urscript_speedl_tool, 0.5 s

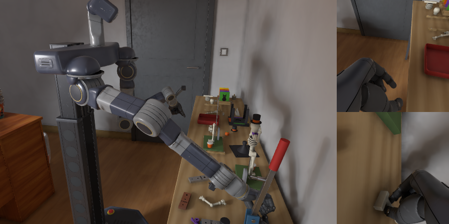R 341 633 618, 37 80 -48, 80 -1 60, 0, tips 15 36 125, 16 57 127, 6 43 74, -10 40 66, -21 39 60. L 101 542 1409, 57 82 6, 28 -13 -95, 11, tips 15 -28 124, 15 -65 126, 6 -43 74, -10 -40 66, -21 -38 59. Base. Camera 648, 0 35 94, 100 -1 0

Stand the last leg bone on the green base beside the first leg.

speedl(in_tool([-0.022, -0.001, -0.028, 0.00, 0.00, 0.00]), a=5) # right
rq_move(255) # right
set_thumb([0.002, 0.009, -0.006]) # right
set_index([0.002, -0.007, -0.004]) # right
set_middle([0.000, 0.000, -0.011]) # right
set_ring([0.000, 0.000, -0.011]) # right
set_little([0.002, 0.001, -0.008]) # right
speedl(in_tool([0.000, 0.001, 0.000, 0.00, 0.00, 0.00]), a=5) # left
rq_move(226) # left
set_thumb([0.000, 0.000, 0.000]) # left
set_index([0.000, 0.000, 0.000]) # left
set_middle([0.000, 0.000, 0.000]) # left
set_ring([0.000, 0.000, 0.000]) # left
set_little([0.000, 0.000, 0.000]) # left
set_base([0.000, 0.000, 0.000])
